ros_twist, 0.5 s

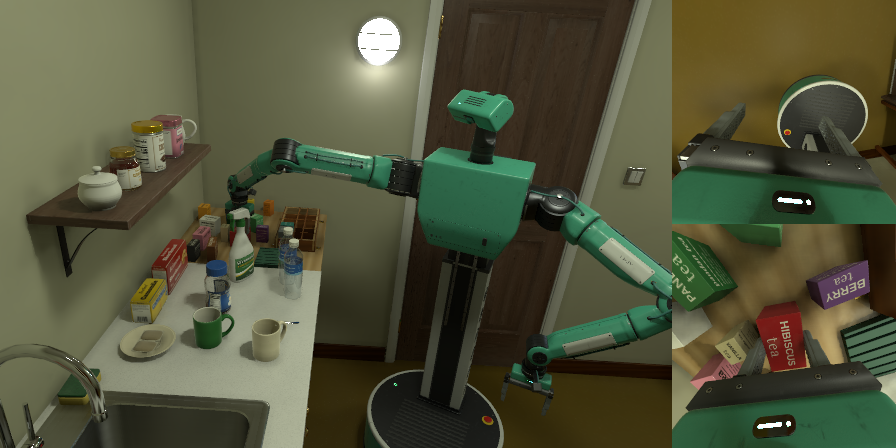R 138 -900 965, 1 0 -100, -18 98 0, 53. L 289 299 740, 0 0 -100, 0 -100 0, 110. Base. Camera 1565 221 1804, -83 -39 -41, -45 89 6

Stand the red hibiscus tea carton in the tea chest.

right_twist: {linear: {x: 0.002, y: -0.001, z: 0.081}, angular: {x: 0.00, y: 0.00, z: 0.00}}
right_gripper: {position: 0.045}
left_twist: {linear: {x: 0.000, y: 0.000, z: 0.000}, angular: {x: 0.00, y: 0.00, z: 0.00}}
left_gripper: {position: 0.110}
cmd_vel: {linear: {x: 0.000, y: 0.000}, angular: {z: 0.000}}
